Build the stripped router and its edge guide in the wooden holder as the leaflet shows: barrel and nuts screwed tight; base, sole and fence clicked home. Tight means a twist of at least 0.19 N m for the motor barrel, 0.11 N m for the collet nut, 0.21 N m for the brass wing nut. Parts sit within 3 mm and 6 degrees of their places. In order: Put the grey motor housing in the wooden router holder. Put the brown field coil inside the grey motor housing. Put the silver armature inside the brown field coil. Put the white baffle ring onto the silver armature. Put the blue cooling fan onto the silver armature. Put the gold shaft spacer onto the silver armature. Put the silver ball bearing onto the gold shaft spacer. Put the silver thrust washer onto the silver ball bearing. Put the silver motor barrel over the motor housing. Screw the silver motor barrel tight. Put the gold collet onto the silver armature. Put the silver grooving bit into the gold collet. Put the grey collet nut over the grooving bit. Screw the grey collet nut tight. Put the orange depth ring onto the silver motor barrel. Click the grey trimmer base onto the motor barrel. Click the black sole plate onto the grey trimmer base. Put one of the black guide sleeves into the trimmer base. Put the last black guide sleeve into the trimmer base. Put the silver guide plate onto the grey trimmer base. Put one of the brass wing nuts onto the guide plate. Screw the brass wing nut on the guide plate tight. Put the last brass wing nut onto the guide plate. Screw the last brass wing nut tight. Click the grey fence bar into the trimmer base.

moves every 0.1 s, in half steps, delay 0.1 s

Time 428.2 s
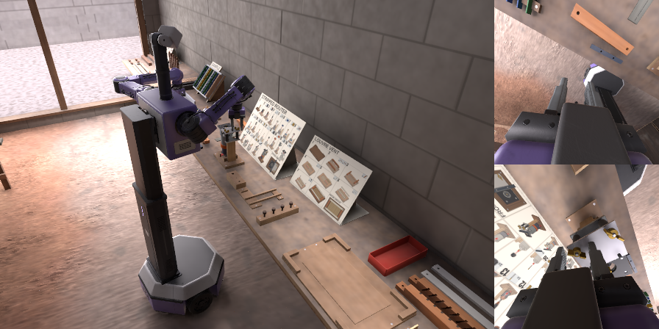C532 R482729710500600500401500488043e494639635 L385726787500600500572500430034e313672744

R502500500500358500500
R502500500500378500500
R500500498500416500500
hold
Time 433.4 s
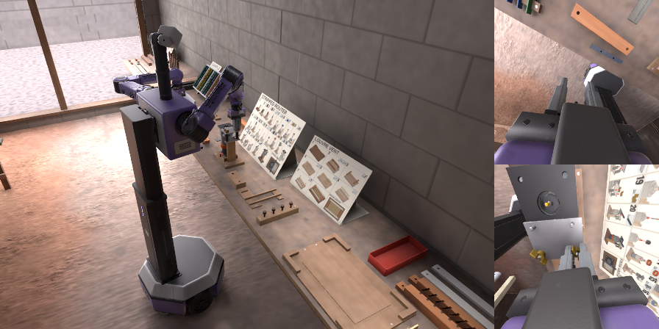C532 R482729710500600500584500554013e481629639 L385726787500600500572500430034e313672744

R500500500500500500500
hold
hold
hold
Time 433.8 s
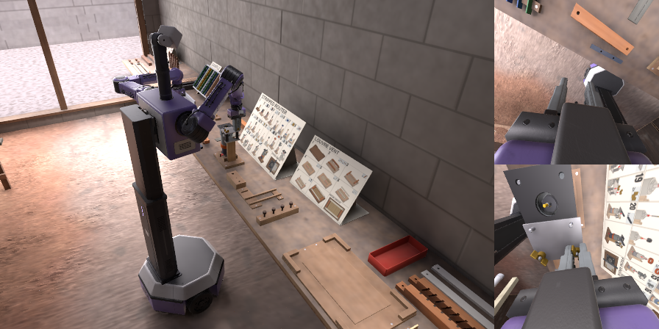C532 R482729710500600500585500552013e481629639 L385726787500600500572500430034e313672744

hold
R500500498500498500530
hold
hold
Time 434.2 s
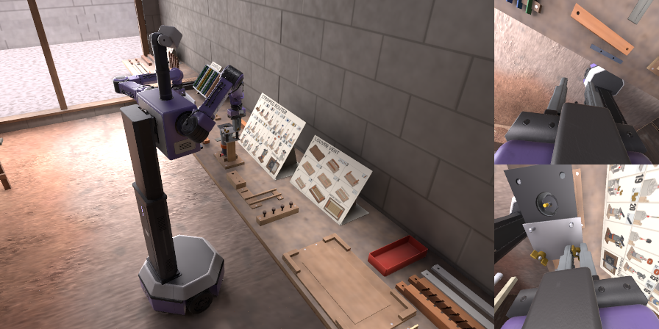C532 R482729710500600500585500553015e481629639 L385726787500600500572500430034e313672744

hold
hold
hold
R502480498 L500500500500500500497
R507460491500502500500
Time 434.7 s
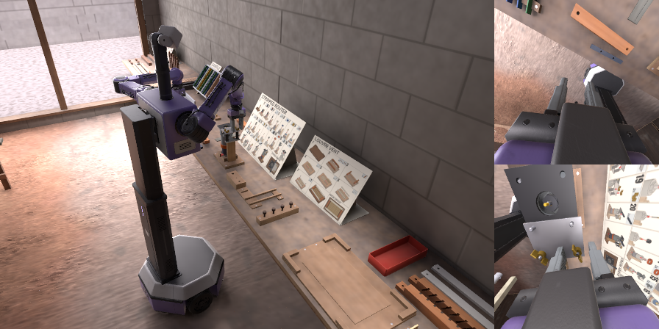C532 R482729710500600500585500553043e481629639 L385726787500600500572500430034e313672744

R525454462500512500500
R547460429500522500500
R564478398500530500500
R572490383500534500500
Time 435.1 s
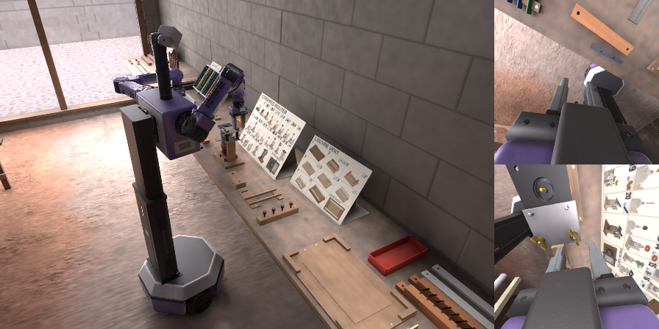C532 R486723703500600500588500547043e482625633 L385726787500600500572500430031e313672744

R575500374498536502500e519468404
R575504370498538502500 L502500498500498500500
R572506369498538500500 L509510493502484498500
R568506367498538500500 L520522487501468496500
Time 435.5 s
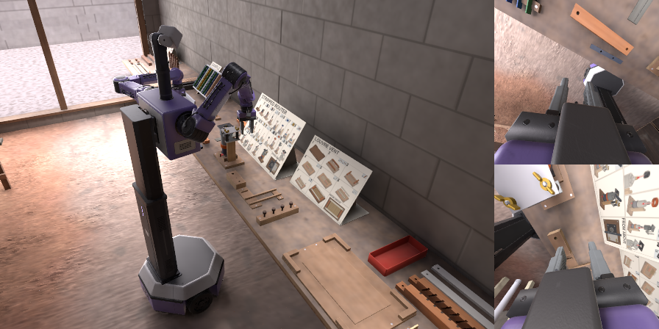C532 R498722684499600501596500529043e485619618 L386726787500600500572500431031e313671744

R566506364498538500500 L535538477503448494500
R565506362498538500500 L546548471503434492500
R563508360498538500500 L554556468503424492500
R559508360498538500500e483492409 L556558466501418490500
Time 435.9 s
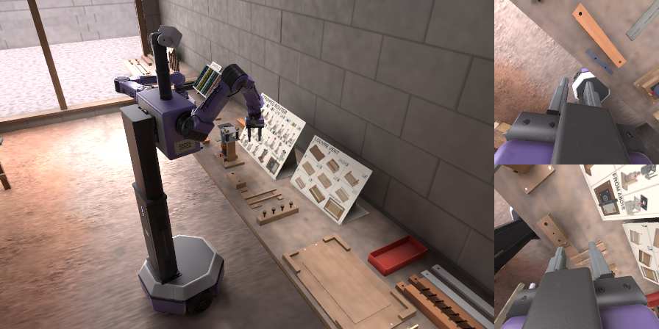C532 R509723663499600501600501509043e486617602 L391732784503600502588498453031e314671745

R555506359498538500500e478492412 L558560466500416488500
R553506359498538500500 L558562464500416486500
R551506358498538500500 L558566464500416486500
R546508356498538500500e465492436 L558574464498418484500
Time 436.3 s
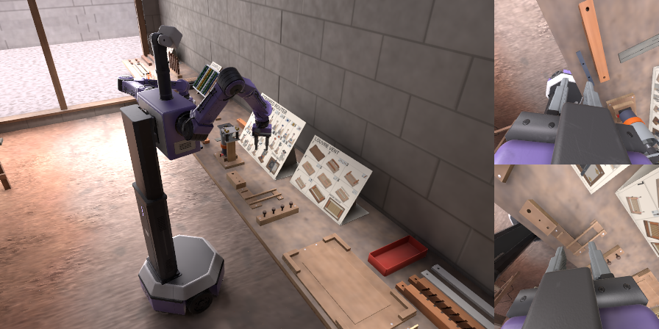C532 R517724641499600501599501489043e484616587 L400742778507600505600493497031e317672748

R544508354498540500500e447468495 L556588466498420484500
R542506353498540500500e441456539 L550604469496428486500
R542502353496540499500e449460554 L539616476496444488500
R542500353497540496500e467474537 L526620484497462492500
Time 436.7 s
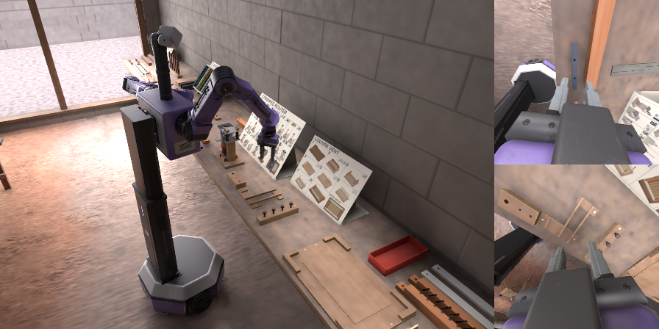C532 R524726618498600501595502468043e477613582 L409756773512599507591486539031e323674754

R540500353497540496500e484488516 L513604492499478494500
R536502356498540498500e498498498 L505580493
R531504373498534498500e505504489 L501548496
R524504396498528500500e508508485
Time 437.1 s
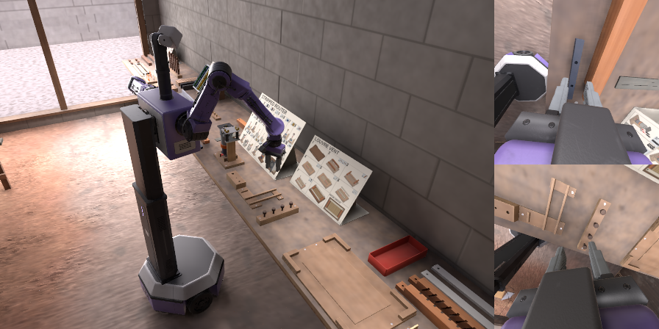C532 R530726596499600501586501449043e473610585 L411772771514599508585484550031e329677759

R515502433498518500500
R509500464
hold
hold
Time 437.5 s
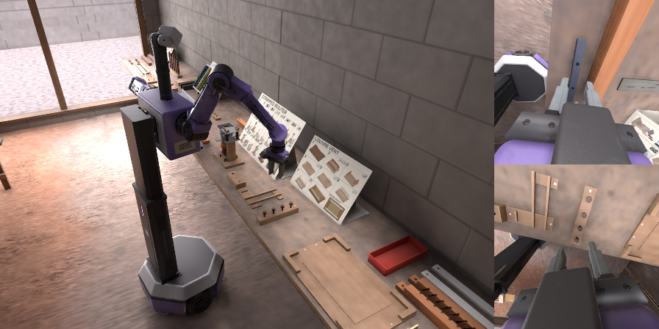C532 R532727586499600501580501440043e474611583 L411773771514599508585484550031e330678759

hold
hold
L502512502
L502528502
L502546502
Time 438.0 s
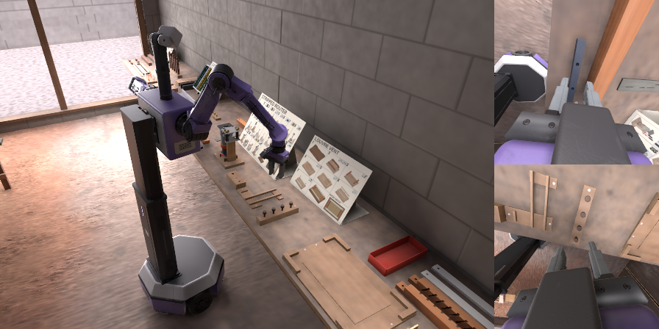C532 R532727585499600500580501440043e474611583 L411774771514599508585484550031e331678759

L502554502
L502552500
L500544498
L500528500
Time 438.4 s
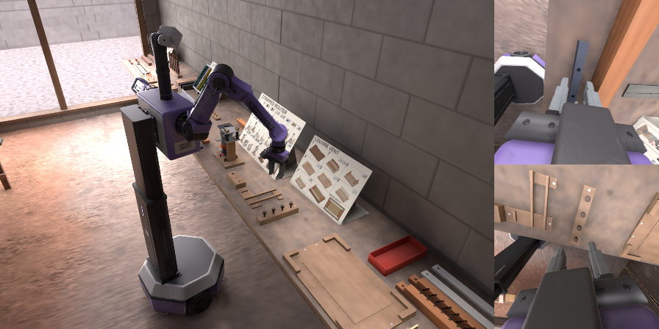C532 R532727585499600500580501440043e474611583 L411781772514599508585484551031e334680761

hold
hold
hold
hold
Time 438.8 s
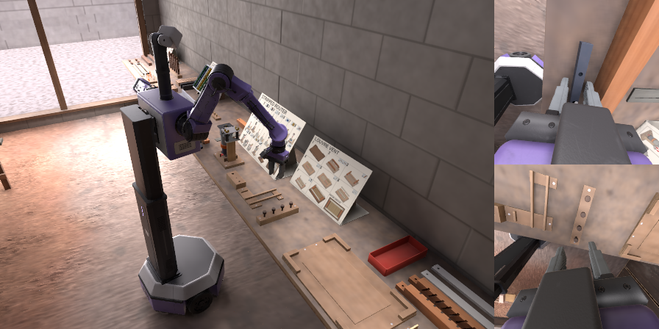C532 R532726585499600500580501440043e474611583 L411785772514599508585484550031e336681762

L500500500500502500469
hold
hold
hold
